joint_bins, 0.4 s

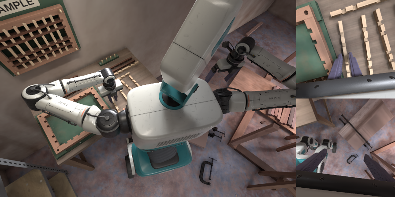R joints 46 117 -22 138 -58 93 -146, 225 -370 1039, 0 0 -100, 0 -100 0, 128. L joints 89 60 -103 133 80 -80 90, 322 222 843, 0 0 -100, 28 -96 0, 22. Torso joints 339. Base. Camera -162 194 1729, 45 -19 -87, -24 -97 9

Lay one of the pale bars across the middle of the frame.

128 128 128 128 128 128 128 255 116 126 122 123 113 137 128 43 128 128 128 128
